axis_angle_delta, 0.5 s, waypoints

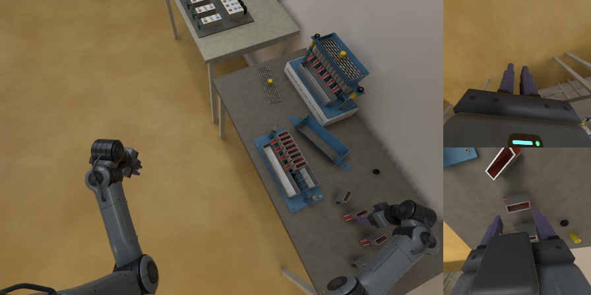R 341 -571 114, 0 0 -100, 51 -86 0, 68. L 360 369 205, 0 0 -100, 100 0 0, 17. Base. Camera 215 9 966, 36 6 -93, 16 -99 0

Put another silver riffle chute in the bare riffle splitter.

right position: 0.1 0.1 0.0; rotation: 0.43 -0.90 -0.02 0.1
left position: 0.1 0.1 0.0; rotation: 0.86 0.51 -0.01 0.1
base: -1.0 -1.4 2.2
